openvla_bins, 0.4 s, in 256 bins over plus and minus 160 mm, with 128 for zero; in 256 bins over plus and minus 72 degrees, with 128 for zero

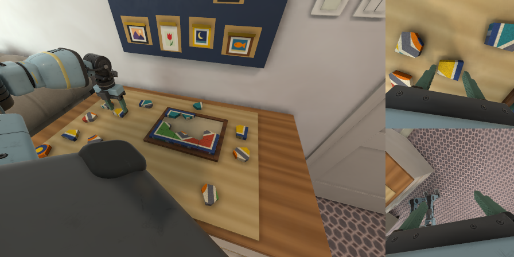R 489 249 -46, 0 70 71, 73 49 -48, 110. L -356 -95 700, 0 69 72, 97 18 -18, 62. Base. Head 43 46. Camera 475, 0 -70 -71

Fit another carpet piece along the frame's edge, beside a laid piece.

128 128 128 128 128 128 255 128 136 137 128 128 128 137 128 128 128 128 128
